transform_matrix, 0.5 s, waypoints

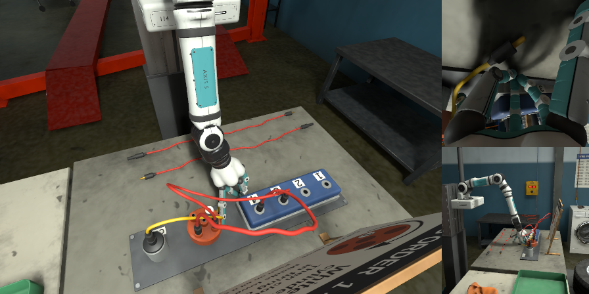R 631 30 20, 27 31 -91, 44 80 40, 4, tips 0 -10 146, 112 -36 130, 7 8 147, -6 7 147, -111 -34 132. Base. Camera 930 -163 637, -61 26 -75, 36 93 2
matrix: -0.856 0.443 0.267 0.631 0.511 0.802 0.309 0.030 -0.078 0.401 -0.913 0.020; gripper: 0.004; thumb: 0.000 -0.010 0.146; index: 0.112 -0.036 0.130; middle: 0.007 0.008 0.147; ring: -0.006 0.007 0.147; little: -0.111 -0.034 0.132
base: 0.000 0.000 0.000

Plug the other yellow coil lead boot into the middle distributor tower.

matrix: -0.854 0.447 0.266 0.630 0.515 0.797 0.315 0.030 -0.071 0.406 -0.911 0.020; gripper: 0.000; thumb: 0.000 0.000 0.148; index: 0.113 -0.036 0.129; middle: -0.001 0.000 0.148; ring: -0.001 0.000 0.148; little: -0.113 -0.037 0.129
